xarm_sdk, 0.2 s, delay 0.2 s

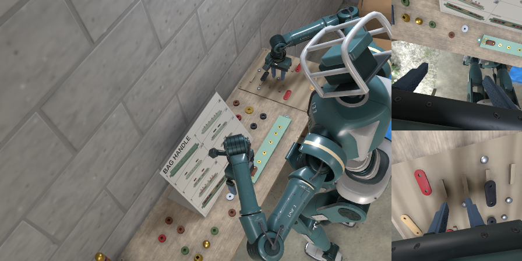R 433 -299 56, 0 1 -100, 100 2 0, 34. L 250 344 293, 0 0 -100, 0 -100 0, 110. Base. Camera -143 828 1493, 44 -39 -81, -83 -53 -19
right.set_servo_cartesian([433.0, -298.6, 56.5, 179.8, -0.5, 91.0])
right.set_gripper_position(263)
left.set_servo_cartesian([249.7, 343.6, 293.0, 179.9, 0.0, 0.1])
left.set_gripper_position(850)
base.move(0.0, 0.0, 0.0)

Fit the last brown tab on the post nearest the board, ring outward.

right.set_servo_cartesian([457.3, -392.1, 55.5, 179.8, -0.4, 91.0])
left.set_servo_cartesian([249.8, 343.7, 293.0, 180.0, 0.0, 0.1])
base.move(-0.1, 0.0, 0.0)
